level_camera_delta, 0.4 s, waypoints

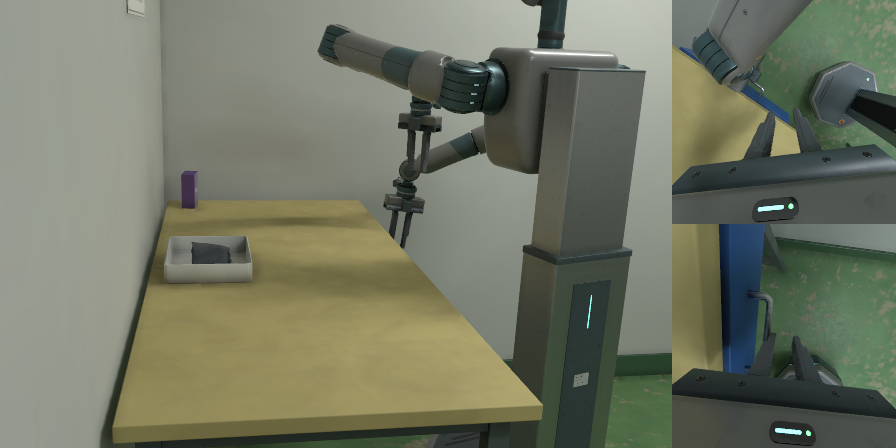R 231 668 2412, -12 99 -2, 98 12 17, 30. L 267 381 2276, -1 100 0, 82 1 -58, 34. Base. Camera 708, 1 24 97, 100 -4 0

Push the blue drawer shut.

R499500500500500500504 L497501500500500500500 B500500502
